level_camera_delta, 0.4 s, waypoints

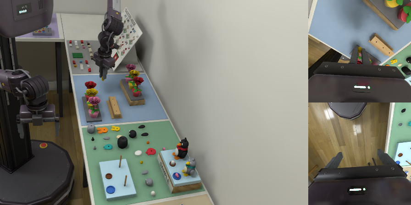R -297 802 805, 0 100 0, 97 0 26, 110. L -132 840 1313, -1 100 0, 77 1 -64, 12. Base. Camera 975, 10 59 80, 99 -16 0

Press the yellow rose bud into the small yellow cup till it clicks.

R500500500 L498491470500447500489 B500500500
